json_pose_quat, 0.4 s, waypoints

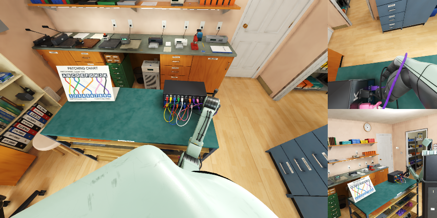R 593 360 948, 16 74 -65, 46 -64 -61, 11, tips 19 34 149, 21 76 150, 8 53 90, -13 48 80. Base. Head 59 52. Camera 69 65 1606, 32 53 -79, 86 -51 0
{"arm": {"position": [0.593, 0.360, 0.948], "rotation": [0.382, -0.889, -0.188, -0.170], "gripper": 0.011, "thumb": [0.019, 0.034, 0.149], "index": [0.021, 0.076, 0.150], "middle": [0.008, 0.053, 0.090], "ring": [-0.013, 0.048, 0.080]}, "base": [0.000, 0.000, 0.000], "head": [1.030, 0.907]}

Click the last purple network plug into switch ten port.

{"arm": {"position": [0.582, 0.341, 0.964], "rotation": [0.354, -0.893, -0.201, -0.194], "thumb": [0.019, 0.035, 0.149], "index": [0.021, 0.077, 0.150], "middle": [0.007, 0.052, 0.090]}, "head": [1.029, 0.907]}
